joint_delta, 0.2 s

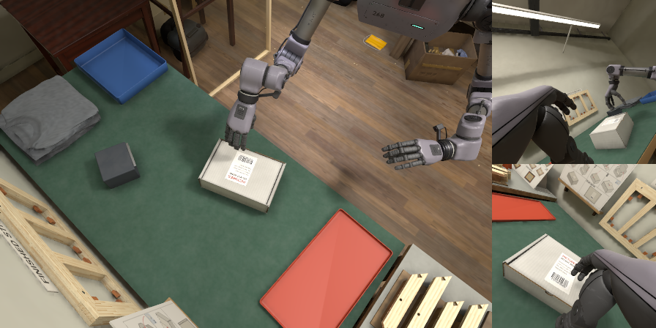R joints 17 12 114 14 -96 6, 525 -312 151, -4 5 -100, 100 1 -4, 72, tips 15 3 125, 24 90 125, 5 90 126, -15 90 122, -37 89 109. L joints -11 30 130 94 -43 -44, 426 133 202, 35 -73 -59, -44 43 -79, 84, tips 15 3 124, 25 -96 126, 5 -96 125, -15 -96 122, -38 -94 107. Torso joints 478. Base. Camera 1021 -122 1047, -40 -15 -90, -40 91 3

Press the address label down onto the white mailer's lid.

R452609550574573547500t500500500i500500500m500500500r500501500l500500500 L500498500499499500499t500499500i500500500m500500500r500500500l500500501 B500500500
